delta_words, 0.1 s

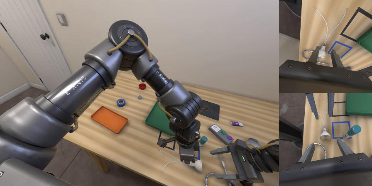R 308 516 151, -54 83 16, 19 -6 98, 74. L 200 522 185, 27 96 -8, 19 3 98, 38. Base. Camera 1379, 0 67 75, 100 0 0

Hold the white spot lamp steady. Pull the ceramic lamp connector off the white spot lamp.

R left 2 down 11 away 1 tipnear 3 cw 5 tipleft 2 L right 10 down 11 near 5 tipaway 1 cw 5 tipright 1 B500500500
